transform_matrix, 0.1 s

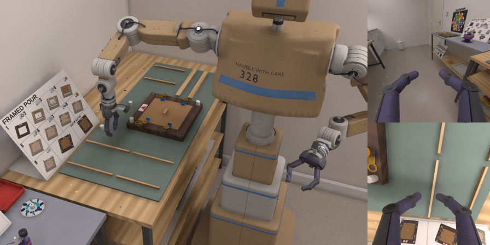R 228 -600 901, 0 0 -100, 100 9 0, 29, tips 0 -23 146, 0 23 147. L 332 180 969, 90 -33 -27, -35 -94 0, 42, tips 0 30 146, 0 -29 147. Base. Camera 1332 132 1937, -74 -27 -61, -35 94 1
right matrix: -0.085 0.996 -0.003 0.228 0.996 0.085 -0.002 -0.600 -0.002 -0.004 -1.000 0.901; gripper: 0.029; thumb: 0.000 -0.023 0.146; index: 0.000 0.023 0.147
left matrix: 0.254 -0.347 0.903 0.332 -0.092 -0.938 -0.334 0.180 0.963 0.002 -0.270 0.969; gripper: 0.042; thumb: 0.000 0.030 0.146; index: 0.000 -0.029 0.147
base: 0.000 0.000 0.000

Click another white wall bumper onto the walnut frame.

right matrix: -0.077 0.997 -0.004 0.219 0.997 0.077 -0.001 -0.610 -0.001 -0.005 -1.000 0.899; gripper: 0.031; thumb: 0.000 -0.024 0.146
left matrix: 0.254 -0.347 0.903 0.331 -0.091 -0.938 -0.335 0.180 0.963 0.003 -0.269 0.969; index: 0.000 -0.030 0.147
